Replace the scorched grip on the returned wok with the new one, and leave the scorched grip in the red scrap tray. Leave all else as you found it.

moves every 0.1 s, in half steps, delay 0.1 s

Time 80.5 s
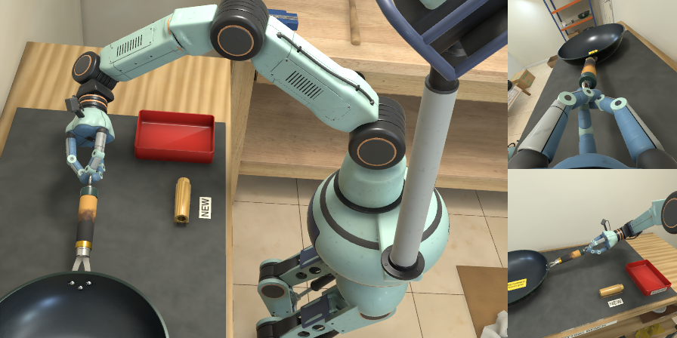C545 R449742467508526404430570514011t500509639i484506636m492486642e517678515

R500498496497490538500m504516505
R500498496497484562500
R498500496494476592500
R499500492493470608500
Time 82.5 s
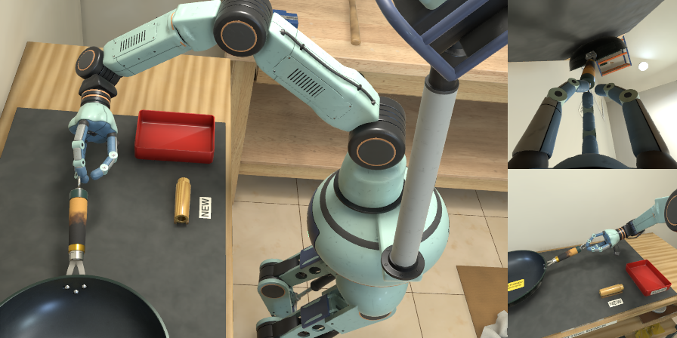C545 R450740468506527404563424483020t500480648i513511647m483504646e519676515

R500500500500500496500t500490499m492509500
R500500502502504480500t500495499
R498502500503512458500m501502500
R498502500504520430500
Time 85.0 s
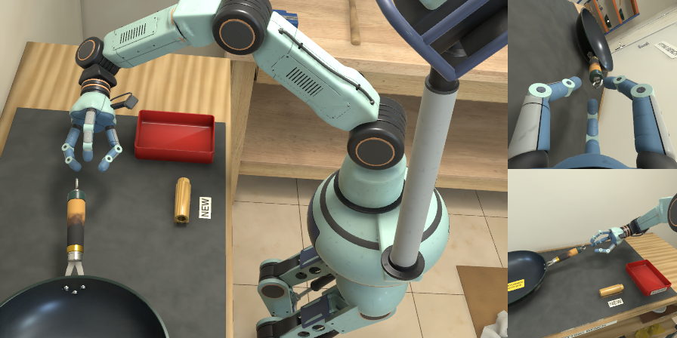C545 R449739475507527404415452481039t500472647i524514647m476514647e518678519

hold
hold
hold
R498500498501504488500t500503499i496498499m504498499
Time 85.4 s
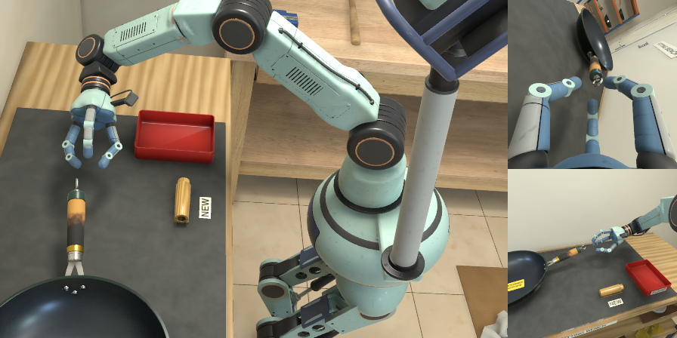C545 R449738477507527404415452481039t500472647i524514647m476514647e518678519

R494500496502508474500t500510497i488493495m512493495
R491500493504512452500t500505499i494497498m506496498
R487500493504516432500t500511496i486492494m513492494
R487500491505522416500t500496502i506503503m494503503
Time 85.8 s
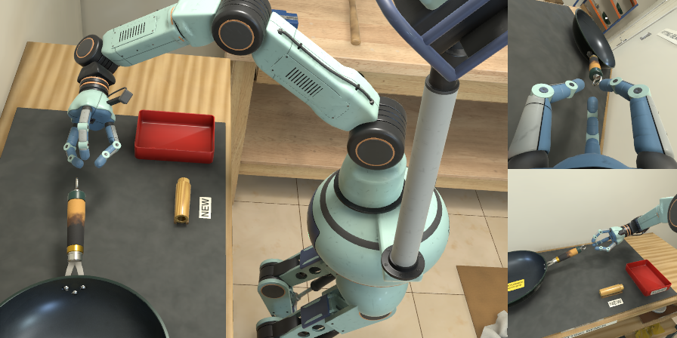C545 R448738476507527404406470485023t500479645i516509644m484510644e518678519

R487502487508526406500t500495502
R491502485508526400500
R495504486508526398500
R499504486508526398500
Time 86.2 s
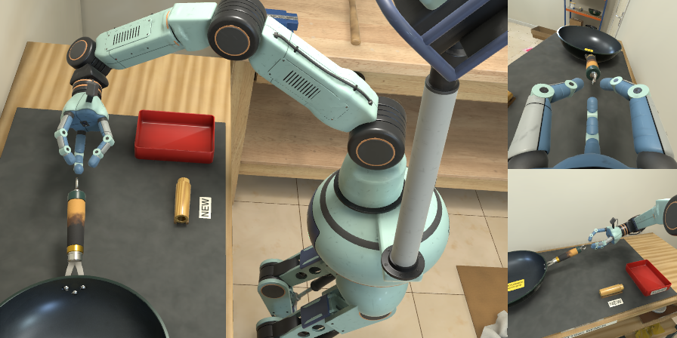C545 R445739473508527404407536502032t500476646i521511646m480512646e516681518

R501504486510526399500
R501504486510526399500
R501504486510528399500
R501504484510528399500
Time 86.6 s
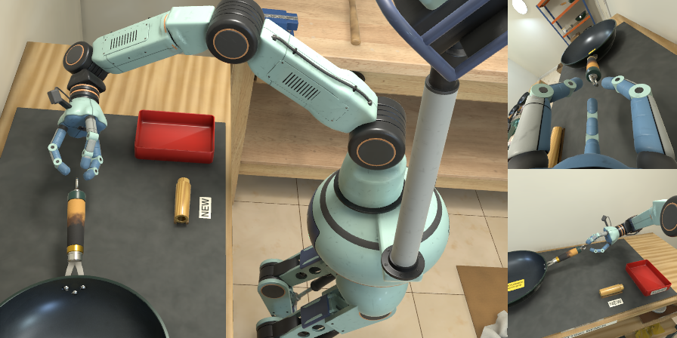C545 R445739470510527404460589521034t500475647i522512647m478513647e515682516

R501504484510526399500
R501504484510526399500
R501504486512526399500
R503504486513526397500
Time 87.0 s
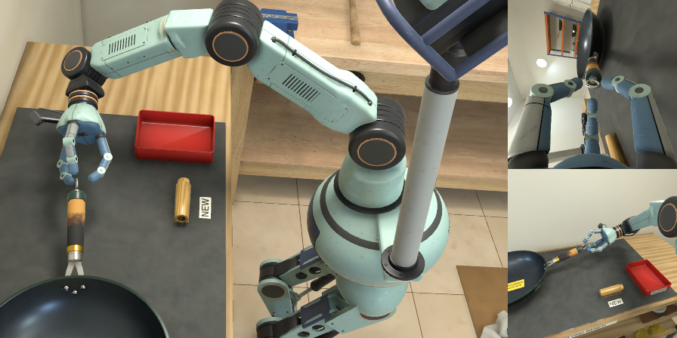C545 R446740467511527404536589529034t500475647i522512647m478513647e515682515

R503504486512526399500t500505500i495498500m504498500
R501504486512524409500
R501504488508520424500t500505500i495498500m504497500
R501502492507514444500t500505500i495497500m505497500
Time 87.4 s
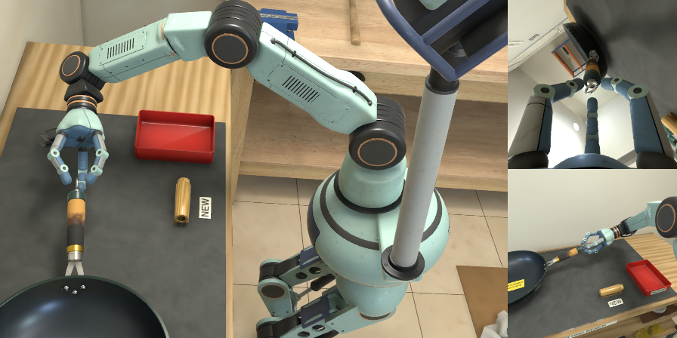C545 R446741464512527404590538522028t500478647i519511647m480511647e514682513

R500500496505508464500t500505500i495497500
R500500498501504482500t500505500i495497500m505498500
R500500500500502496500t500505500i495497500m505497500
Rt500505500i495497500m505497500
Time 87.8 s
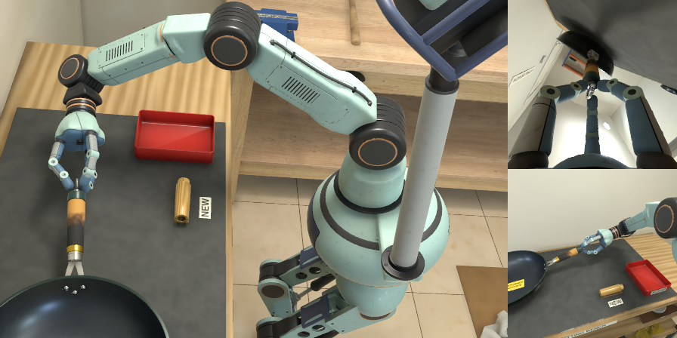C545 R446742463513526404598509516017t500484647i514508647m485509647e514683513

Rt500505500i495497500m505497500
Rt500505500i495497500m505497500
Rt500505500i495497500m505497500
R500500500500500502500t500505500i494496499m501499499
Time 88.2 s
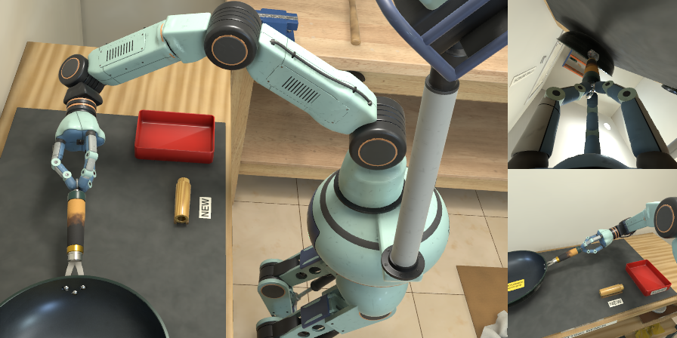C545 R446741463512526404598509515006t500490647i509506647m490506647e514683513

R500502500496492526500t500504498i494496496m506496496
R500502500494484554500t500505497i493495495m508495495
R498502500489478581500t500507497i492494495m510494496
R498502498486474601500t500507497i492494495m510495495
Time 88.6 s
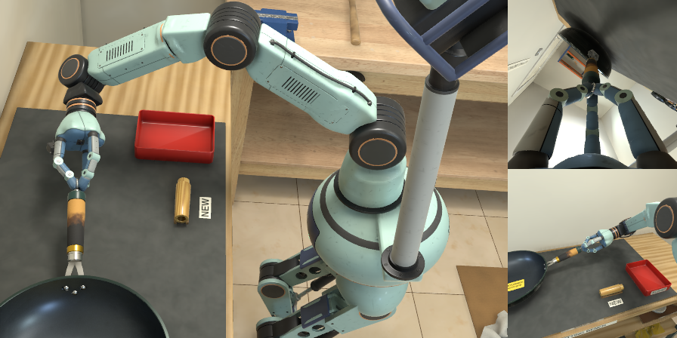C545 R446742463513526404594529521000t500493646i505505646m492504646e514683513

R498502498485470611500i492492495m511496495
R498500498485468613500t500508496i493489494m511497494
R498500498484468617500t500509495i495487494m512498493
R498500498485470613500t500510494i498486495m514498493
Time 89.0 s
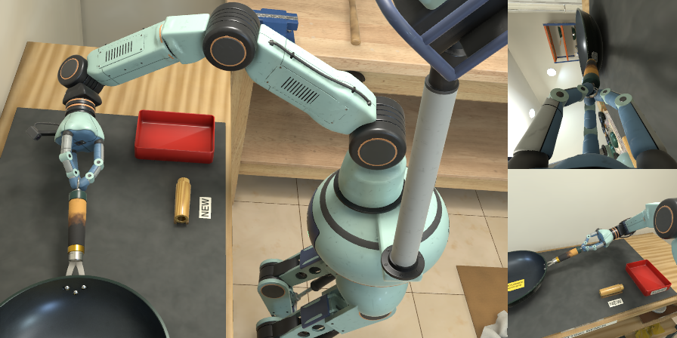C545 R446742463513526404539587529001t500493647i495510643m493498646e514684513

R498500498485470613500t500507496i505488500m511502496
R498498496485468613500i508488502m512503497
R498498496489476587500m514505496
R498500496493486556500i504491500m517505495
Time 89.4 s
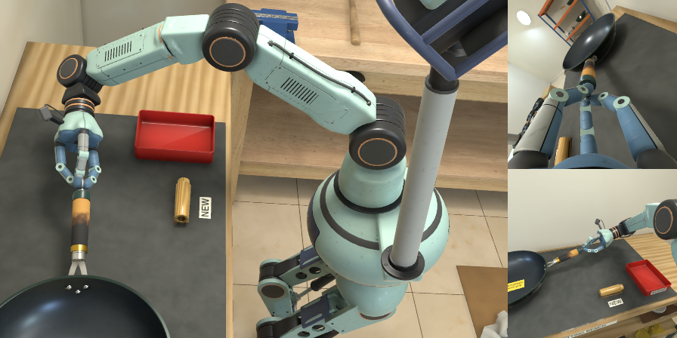C545 R445742463513526404455587518005t500495646i493508642m485493647e513684513

R498502496494490544500t500504498i502492499m519505494
R498502496495490540500t500504498i501492498m521505493
R498502496495490538500t500505498i500491498m522505493
R500500496495490538500t500505497i499490497m523505492
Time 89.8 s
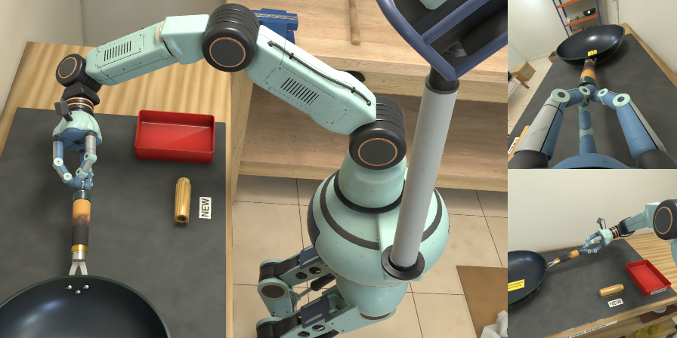C545 R445742463513527404425566508004t500498644i494506642m483492647e513684513

R500500500500502496500m525505491
Rt500505497i498487496m526505491
Rt500506496i497487495m525505491
Rt500507496i496486494m525504490
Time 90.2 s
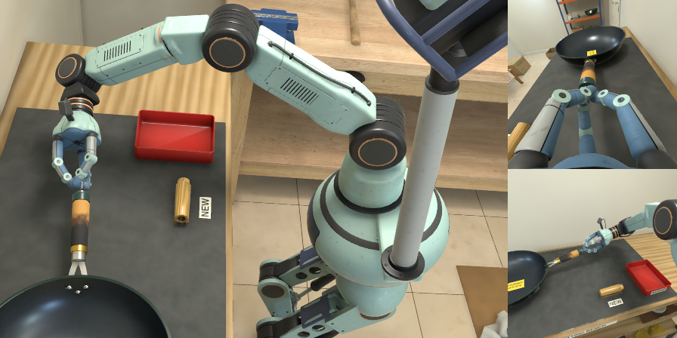C545 R445742463513527404422563507003t500499644i493507642m486489645e513684513

hold
Rt500508495i495486493m526504489
R500500502500500498500t500509494i494485492m527503488
R500498504t500510494m528503487
R499498508500500498500t500510493i494485492m529502486
R499498512500500496500t500511493i494485491m530501485
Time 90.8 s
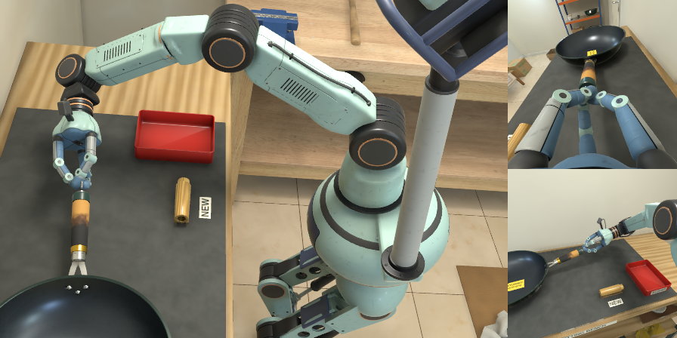C545 R445742463513527404423564507003t500500643i490506640m487489645e513684513

R499496514t500512492i493484490m530501484
R499496514i492484490m531500483
R499498510t500512491i492483488m532500482
R500500506
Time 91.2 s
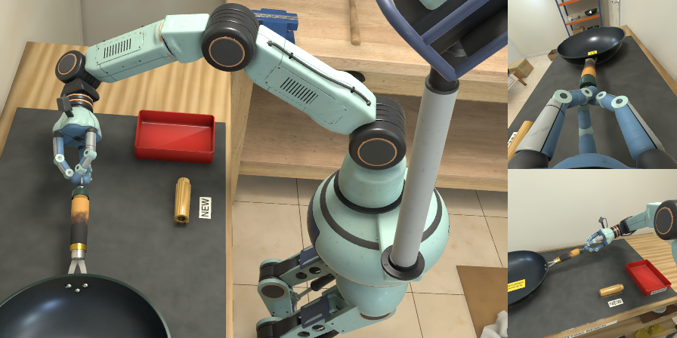C545 R445741465513526404424565508004t500501643i489506640m488488644e513685514

R500500504t500513491i491482488m532500482
hold
hold
hold
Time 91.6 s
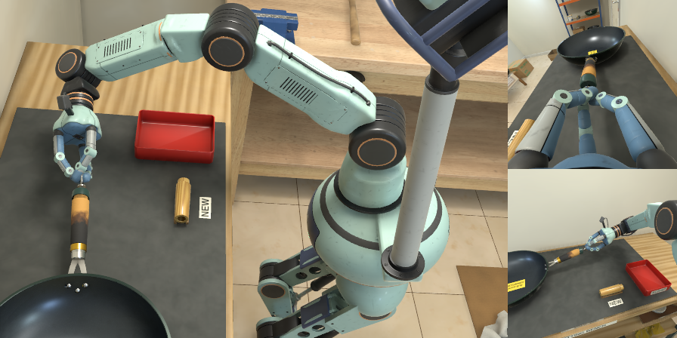C545 R445741466513526404424565508005t500502642i488506639m489488644e513685514

Rt500509493i493485490m529500484
Rt500495499i506493499m516507493
Rt500477504i525504506m496519501
Rt500471505i535510508m486525503
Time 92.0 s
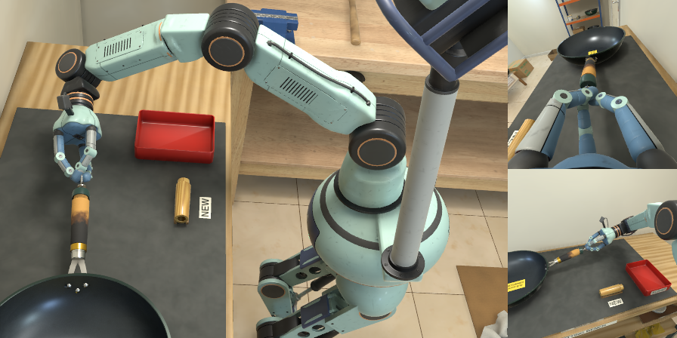C545 R445741466513526404424565508005t500501642i488506639m488487644e513685514

Rt500469504i533511508m485527502
Rt500482501i521507503m487518501
Rt500495500m495507501
Rt500501500
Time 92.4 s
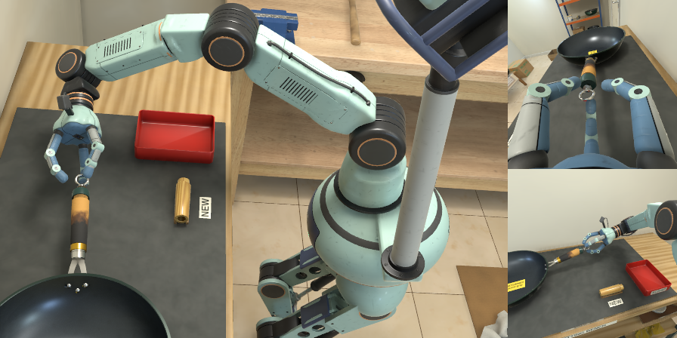C545 R445741466513526404424565508040t500469646i521515646m475513646e513685514

Rt500503500
Rm501499500
hold
hold
R502502500499498512500t500497500i503502500m497501500
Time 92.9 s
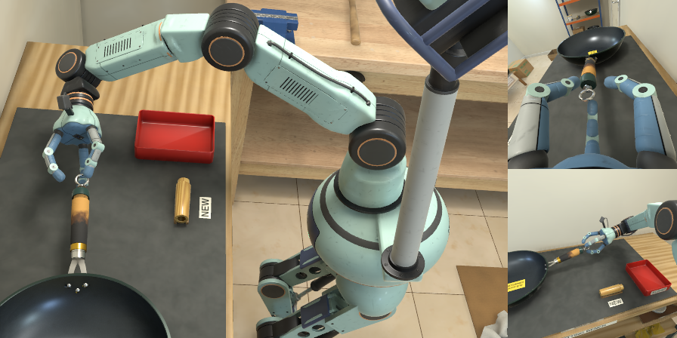C545 R445741466513526404424565508043t500471646i525515646m474515647e513685514

R506502499496494528500
R509504493494488550500m498501500
R509506489490482569500
R509508483489476587500
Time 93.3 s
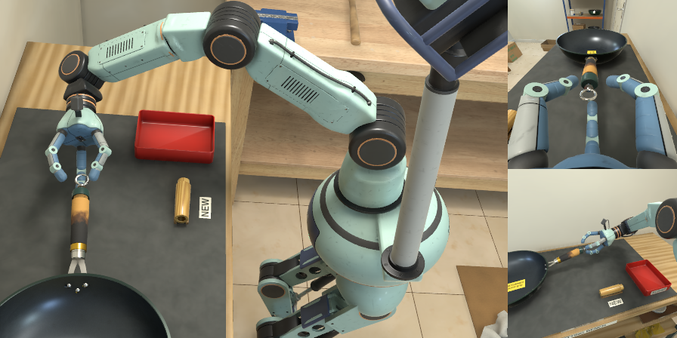C545 R446742465512527404409542500048t500468646i528516646m472516647e514683514

R508508477488474599500
R506508476488476595500
R504506478489478581500t500505500i496498500m505497500
R501504484491484557500
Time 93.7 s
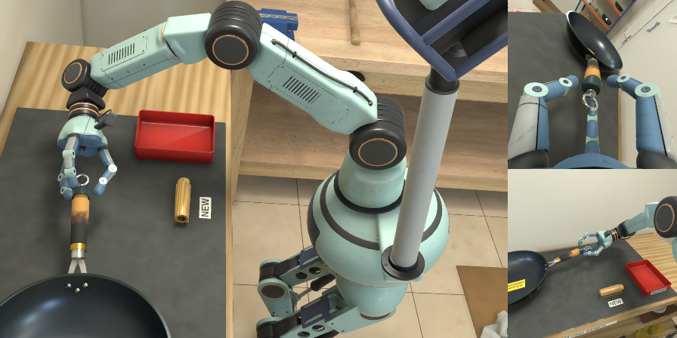C545 R447743461511526404405474482048t500468646i528517646m472516647e515682512

R501504490495490538500
R500502496499496518500t500505500i497498500m505497500
R500500498500498506500t500505500i497498500m505497500
Ri497498500
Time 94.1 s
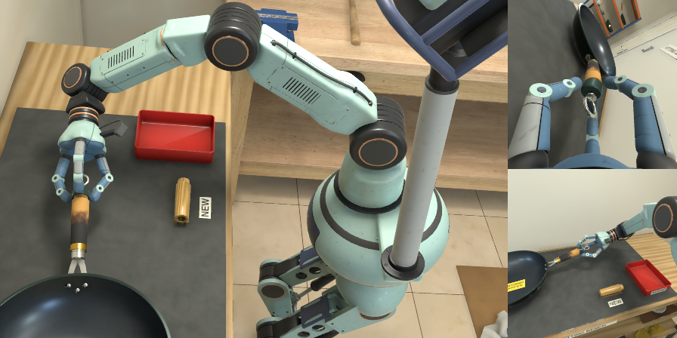C545 R448744459511526404415452477037t500474646i524514646m478513647e514682511

Rt500505500i497498500m505497500
Rt500499500i497498500m502499500
R500500502t500499500i497498501m500500499
R500498506t500502499i499499499m503498498
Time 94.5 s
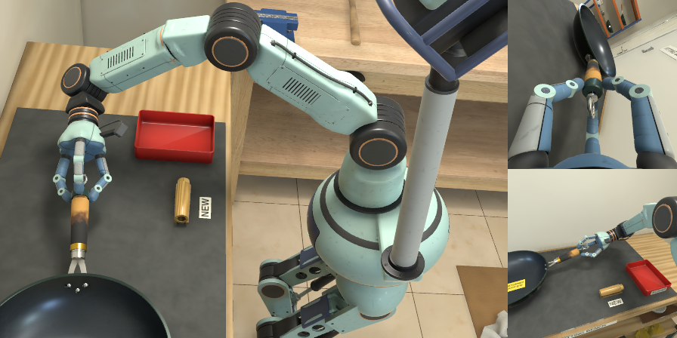C545 R448744459512526404416452477031t500476647i521512646m481511647e514682511

R499496514t500508497i495497497m508495496
R498494522t500510496i491495495m512493495
R495490534t500509497
R494486546
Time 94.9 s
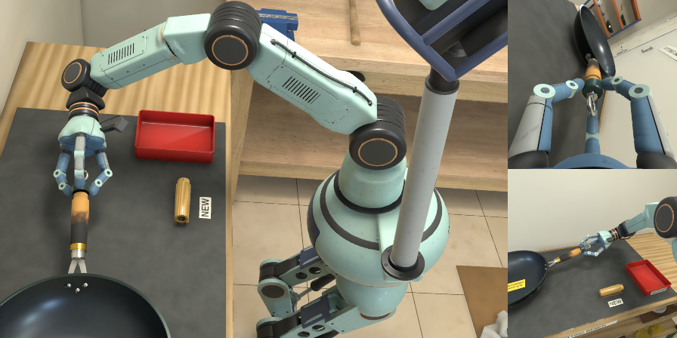C545 R447743462512526404416452477028t500478646i520512646m482510646e514682512

R491482557
R491480563
R490480567
R492480568
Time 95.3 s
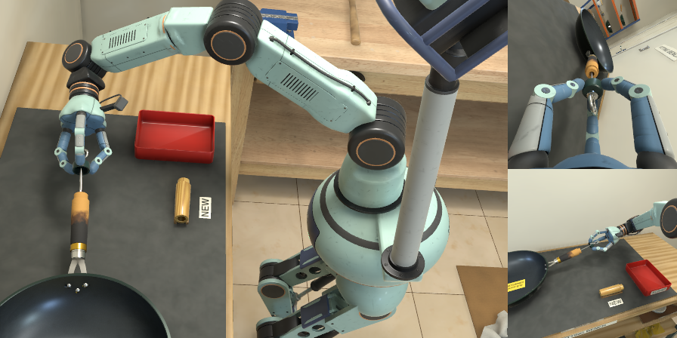C545 R445739475512526404416452477028t500478646i520512646m482510646e514684518

R493482562
R494484554
R495488538
R496494524
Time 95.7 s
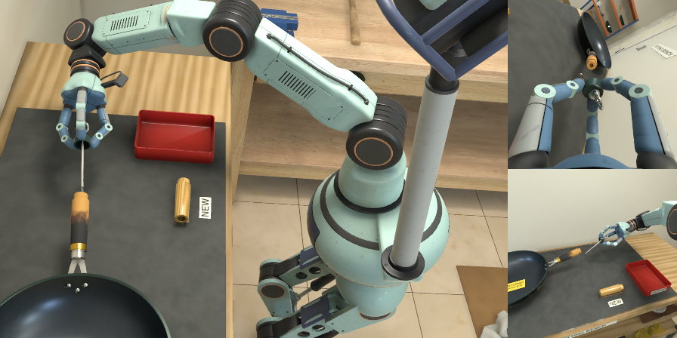C545 R444735488512526404416452477028t500478646i520512646m482510646e514686524

R497498512502500500500
Rm511495496
hold
hold
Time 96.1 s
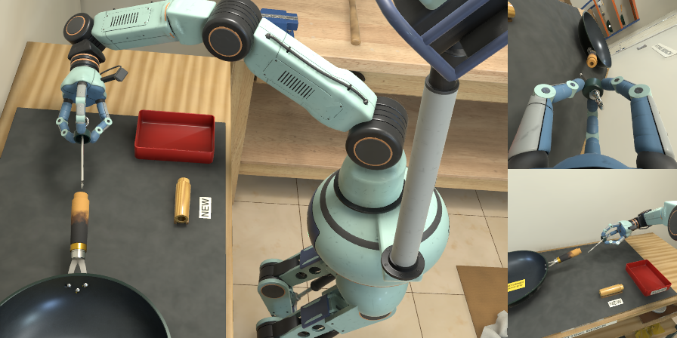C545 R444735490512527404416452476028t500478646i520512646m482511646e514687526

hold
R500510498502500500500
R500522498504500500500
R500540496508500501500
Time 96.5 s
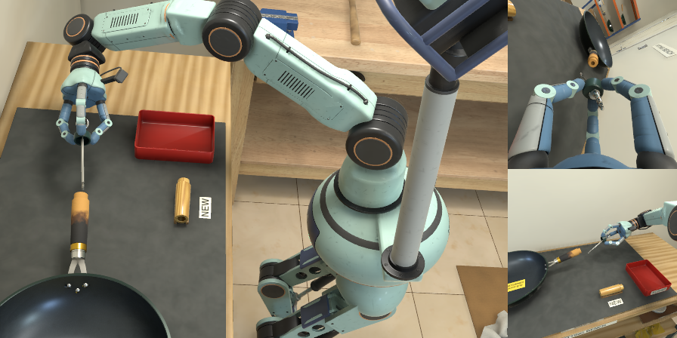C545 R444736490512528405416452476028t500478646i521512646m483511647e514687526

R500554494512500501500
R502564494516500501500
R502568496520500502500
R500562502520500504500t500508497i490496497m512494495
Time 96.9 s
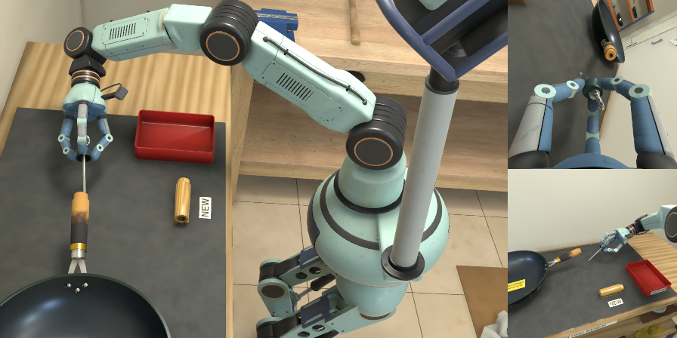C545 R444749489511537408416454471028t500478646i521512646m483511647e513689525

R500552506520498504500t500509497i489495496m513493494
R499546510520498502500t500510496i487494495m514492493
R497538512518500501500t500511496i486493494m515492492
R497534512514502501500t500509496i488494495m513493493
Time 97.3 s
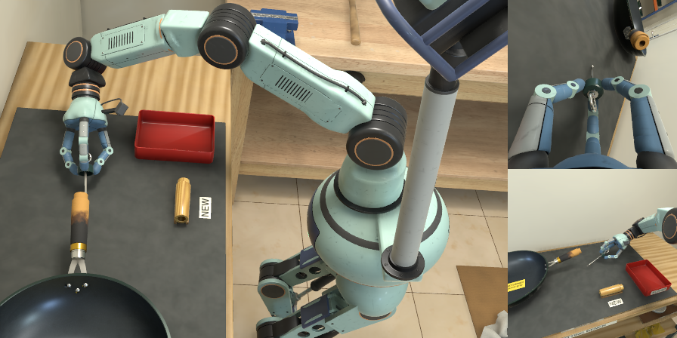C545 R444760491511550414417457464028t500479646i521512646m483511647e512691524

R499528510510500501500t500507497i491496496m511494495
R500520506506500500500
R500516504504500500500
R500512502i490496496
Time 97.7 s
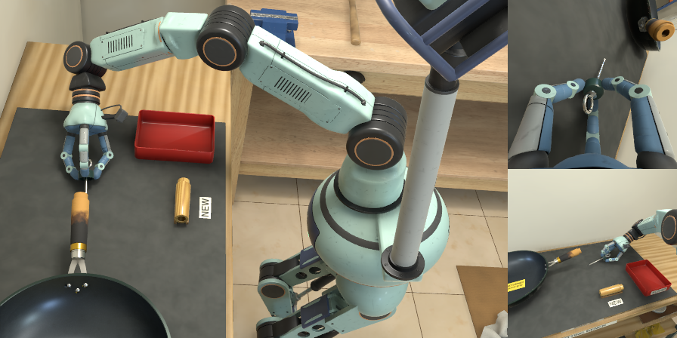C545 R443766492511555417417459462028t500479646i521512646m483511646e512692524

R500506502t500505498i492497497m508496496
R500500500t500502499i497499499m503498499
R500496500t500499500i501500500m499500500
Rt500497500i503501500m498501500
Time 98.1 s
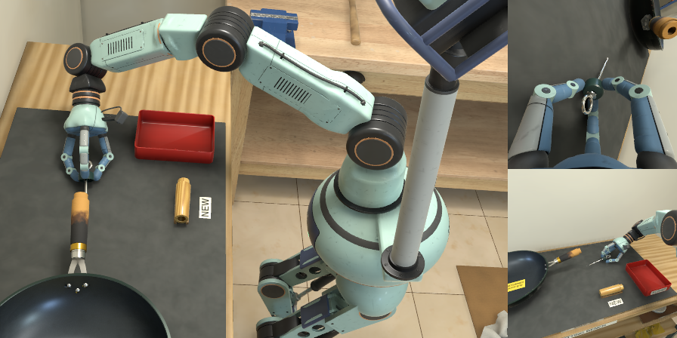C545 R443767493511556418417459461029t500478646i521513646m482512647e511693524

Rt500495500i505502500m496503500
Rt500491500i507504500m491505499
Rt500493500i504502500m492504500
Rt500497500i501501500m495502500
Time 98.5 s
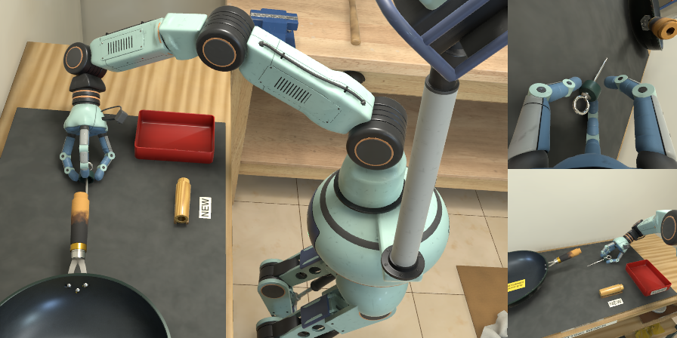C545 R443767493511556418417459461042t500471647i526515646m477515646e511692524

R500494502t500490500i507504500m490505500
R500486502t500491500m492504500
R502470496504502500500i507504500
R503456488510502499500
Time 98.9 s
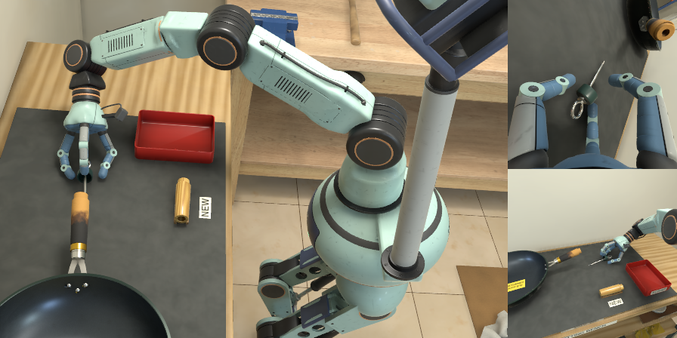C545 R443765493511556418417459462060t500461647i532519646m467519647e512692524

R504438474522504496500
R505424460533508495500
R507414438545512494500
R510416423553516492500
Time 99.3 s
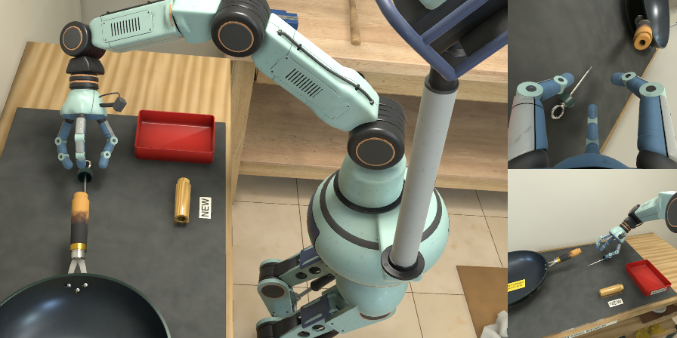C545 R444751486509570429414469459063t500460647i534520646m466520647e518678517

R509422410557518493500
R506432402559520495500
R504448400556520499500
R502460398556522501500
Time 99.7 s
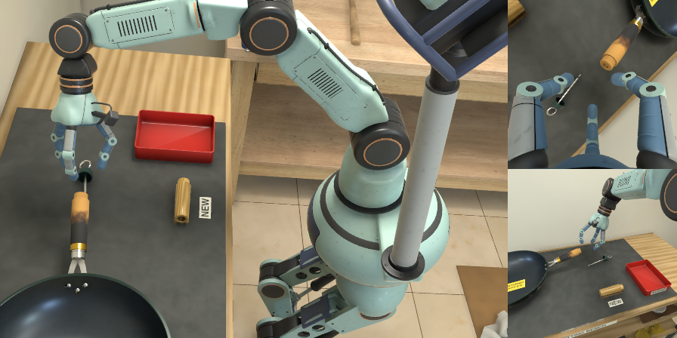C545 R446735468505593463408490463064t500460646i535520646m466520647e528663501

R504478404556524503500
R505494412558524505500
R506506432552522506500
R504516448544520508500
